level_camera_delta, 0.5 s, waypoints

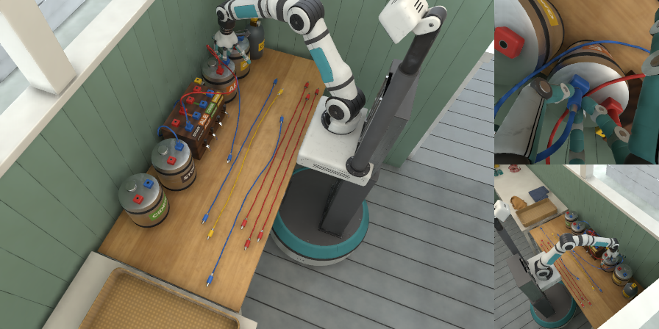R -104 1163 1300, -8 99 6, -65 0 -76, 16, tips 0 -19 146, 113 -36 129, 8 11 148, -9 13 147, -112 -36 129. Base. Camera 1395, 0 86 51, 100 0 0

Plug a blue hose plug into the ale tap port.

R500500500500500500484t500528482i490503509m485479482r515477483l510503508 B500500500
